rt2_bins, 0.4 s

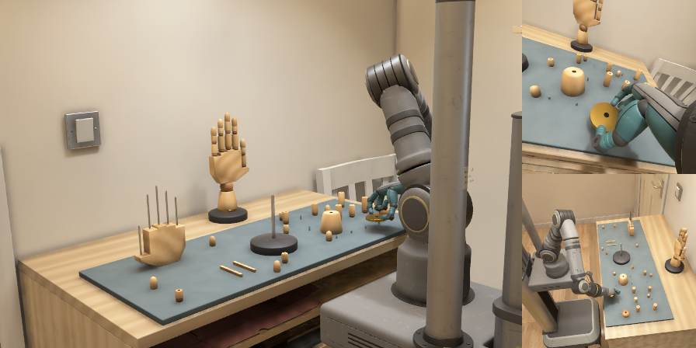R 367 -232 45, 14 44 -89, 95 -30 0, 28, tips 14 12 92, 13 68 92, 5 38 54. Base. Camera -518 925 474, 73 -65 -21, -67 -75 -3

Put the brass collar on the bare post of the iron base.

0 146 181 166 128 129 148 214 128 128 128 128 128 128 128 128 128 128 128 128
